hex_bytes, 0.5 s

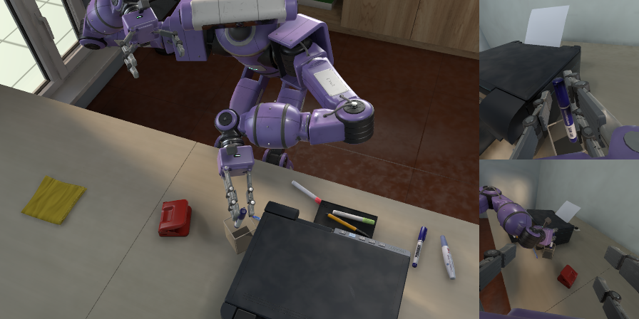R -279 831 1023, 44 27 -86, -88 -4 -47, 128. L -62 1033 658, 13 33 -94, -98 -13 -18, 28. Camera 1211, -5 78 62, 100 7 0

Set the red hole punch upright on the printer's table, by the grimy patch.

8008008008008008000018268047F0800800800C7C
